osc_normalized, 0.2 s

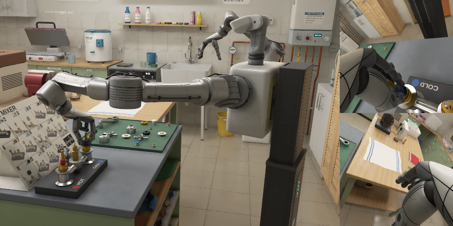R 446 -402 1237, 0 0 -100, 100 0 0, 104, tips 9 -10 133, 25 112 135, 7 113 135, -11 113 131. L 560 485 981, -6 -1 -100, 39 92 -3, 8, tips 17 -38 134, 26 -62 135, 7 -64 134, -11 -47 60. Base. Camera -351 1361 1464, 49 -82 -28, -86 -52 2

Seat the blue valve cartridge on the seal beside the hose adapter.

[-0.003, 0.004, 0.002, 0.000, 0.000, 0.000, -1.00, 0.000, 0.000, 0.000, 0.000, 0.000, 0.000, 0.000, 0.000, 0.000, 0.000, 0.000, 0.000, -0.007, 0.007, -0.007, -0.011, 0.003, 0.403, 1.00, 0.000, 0.000, 0.000, -0.001, 0.007, -0.005, 0.000, 0.000, 0.000, 0.000, 0.000, 0.000, 0.000, 0.000, 0.001]
